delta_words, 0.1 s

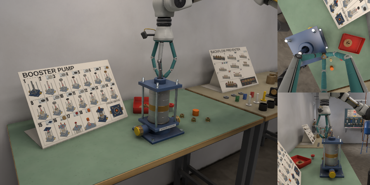R 101 227 938, 0 100 0, 30 0 96, 14, tips 0 -13 199, 12 7 199, -11 7 198. Camera 458, 0 31 95, 100 -1 0

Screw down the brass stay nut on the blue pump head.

R up 1 cw 9 close 14t500500499i499500500m499500500
